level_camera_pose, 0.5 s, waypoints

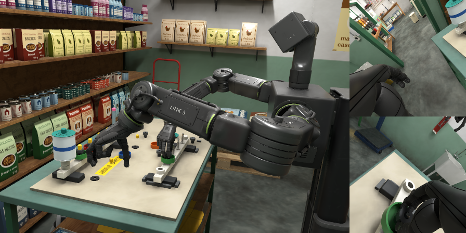R -2 495 1165, 1 100 3, -36 3 -93, 20, tips 13 21 104, 21 53 105, 5 54 106, -8 34 54, -18 33 49. L -148 333 711, 0 100 0, 100 0 -4, 69, tips 13 2 105, 20 -80 105, 5 -80 105, -8 -33 55, -18 -33 50. Base. Camera 598, 1 28 96, 100 -5 0
R500624541501600503464503407020t500500500i500500500m500500500r500500500l500500500 L463583428500600500600500496069t500500500i500500500m500500500r500500500l500500500 B500500500

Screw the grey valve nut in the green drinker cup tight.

R499624541500600501407501463005t501519494i497488496m499486494r500500496l501500497 Lt500499500r500499499
